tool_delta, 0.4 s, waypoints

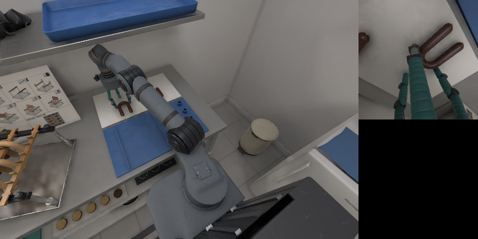R -350 647 612, -1 100 1, 50 1 -87, 82. Base. Camera 669, 0 81 59, 100 0 0

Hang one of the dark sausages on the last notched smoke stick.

R500500500499500500488 B500500500
